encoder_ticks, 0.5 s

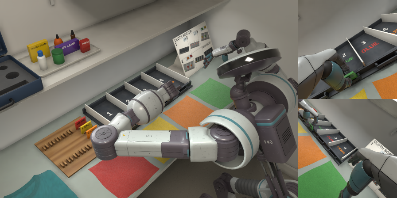R joints 31 63 35 130 82 -93 5, 522 -446 176, 0 -1 -100, 92 39 0, 119, tips 21 -14 152, 30 130 154, 6 130 155. L joints 114 42 -85 133 42 -94 91, 630 45 59, 6 -1 -100, -100 -5 -6, 8, tips 21 -43 153, 31 -70 154, 6 -72 154. Torso joints 310. Base. Camera -192 963 1131, 53 -57 -63, -72 -69 2
2405,2765,2443,3532,2981,985,2107,119,21,-14,152,30,130,154,6,130,155,3351,2523,1075,3558,2531,976,3079,8,21,-43,153,31,-70,154,6,-72,154,310,0,0,2048

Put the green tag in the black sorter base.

2405,2765,2443,3532,2981,985,2107,119,21,-14,152,30,130,154,6,130,155,3358,2522,1085,3559,2545,969,3075,12,21,-41,153,31,-75,155,6,-74,154,310,0,0,2048
